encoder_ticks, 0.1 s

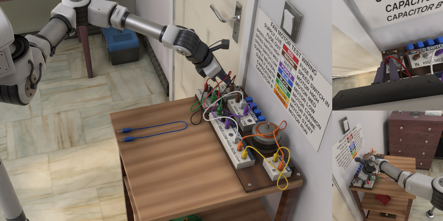R joints -43 94 98 101 119 53 127, 886 -107 897, 61 -19 -76, -30 -95 0, 10. Torso joints 623. Base. Camera 80 -944 1802, 41 61 -68, 83 -56 -1
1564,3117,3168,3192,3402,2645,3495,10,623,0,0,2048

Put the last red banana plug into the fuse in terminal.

1569,3117,3169,3190,3405,2647,3492,0,623,0,0,2048
